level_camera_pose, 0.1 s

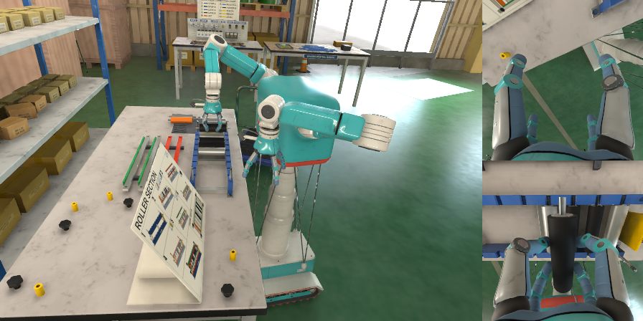R -100 573 1309, 0 100 0, 65 0 76, 49, tips 0 -31 123, 31 0 123, 0 32 123, -31 0 123. L 108 519 858, 0 100 0, -44 0 90, 126, tips 0 73 123, 73 0 123, 0 -73 123, -73 0 123. Base. Camera 1586, 3 49 87, 100 -6 0
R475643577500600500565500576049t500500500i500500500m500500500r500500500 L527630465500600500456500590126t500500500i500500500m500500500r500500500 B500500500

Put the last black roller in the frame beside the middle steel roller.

R476646565500600499565501576034t500513495i484500494m500483494r516500494
